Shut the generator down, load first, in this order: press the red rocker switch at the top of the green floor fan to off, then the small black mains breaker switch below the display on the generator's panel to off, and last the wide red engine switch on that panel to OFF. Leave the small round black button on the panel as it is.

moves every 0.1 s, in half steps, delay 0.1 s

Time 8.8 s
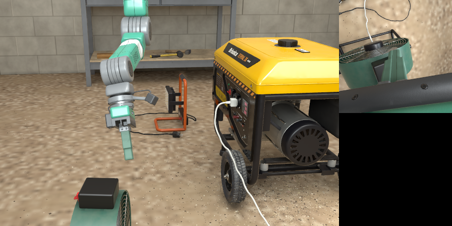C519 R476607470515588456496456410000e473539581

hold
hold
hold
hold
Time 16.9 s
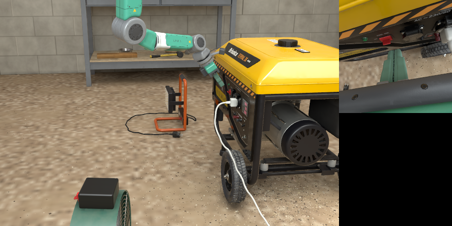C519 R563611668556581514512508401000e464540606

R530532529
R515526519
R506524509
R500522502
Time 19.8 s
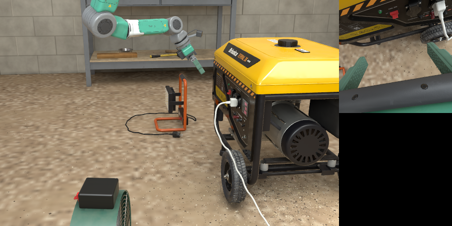C519 R536591670556582514512509401110e436533607

hold
hold
hold
hold
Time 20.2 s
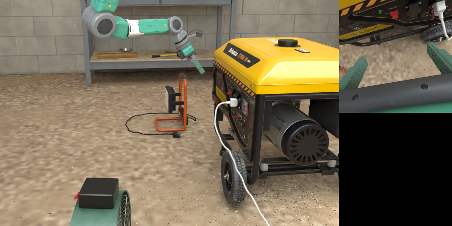C519 R536591670556582514512509401110e436533607

done
